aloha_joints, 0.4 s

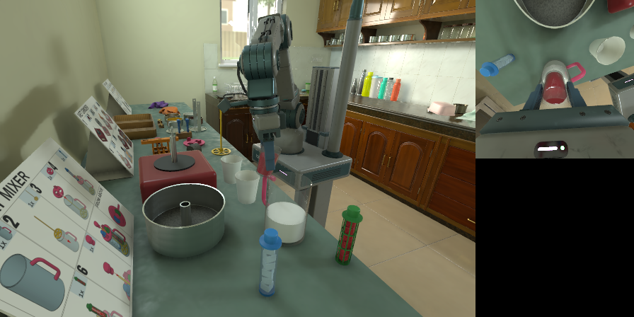R joints -31 32 19 79 -3 73 73, 446 405 216, -12 6 -99, -41 -91 0, 48. Torso joints 504. Base. Camera 769 861 447, -43 -82 -38, -89 46 1
[-0.540, 0.558, 0.337, 1.380, -0.048, 1.271, 1.270, 0.44, 0.504, 0.000, 0.000, 0.000]

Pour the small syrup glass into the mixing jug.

[-0.540, 0.557, 0.337, 1.380, -0.048, 1.272, 1.270, 0.38, 0.504, 0.000, 0.000, 0.000]
